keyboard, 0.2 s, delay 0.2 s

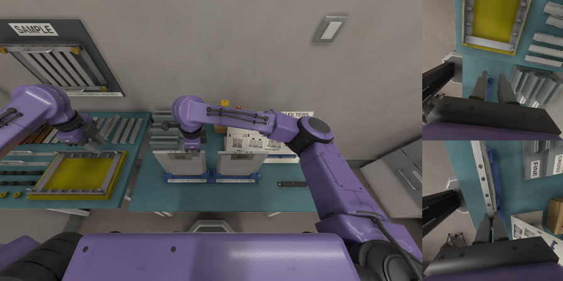R -59 469 275, 0 100 -2, 0 2 100, 10. L -414 438 280, 0 100 0, 0 0 100, 26. Base. Head 0 55. Camera 1449, 0 82 57, 100 0 0

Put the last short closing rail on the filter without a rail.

R> f3 x10
